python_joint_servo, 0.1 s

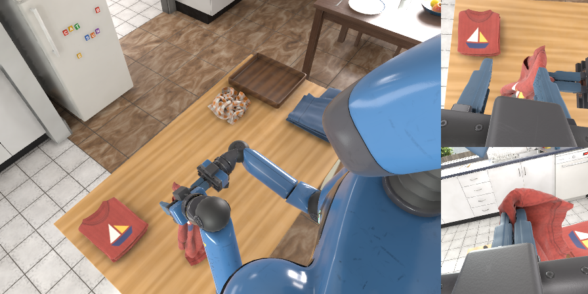R joints -2 4 95 87 -85 -81, 472 17 333, 6 100 -3, 100 -6 0, 6. L joints -29 1 147 -18 -103 9, 458 85 423, 73 -5 -68, -12 -99 -5, 55. Torso joints 844. Base. Camera 78 299 1213, 40 -44 -80, -76 -65 -2
right.servo_j([-0.028, 0.062, 1.662, 1.524, -1.490, -1.416])
right.gripper.move(0.006)
left.servo_j([-0.505, 0.026, 2.557, -0.321, -1.803, 0.165])
left.gripper.move(0.055)
torso.move(0.844)
base.move(0.000, 0.000, 0.000)

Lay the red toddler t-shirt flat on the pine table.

right.servo_j([-0.027, 0.061, 1.663, 1.525, -1.490, -1.416])
left.servo_j([-0.497, 0.024, 2.559, -0.315, -1.804, 0.158])
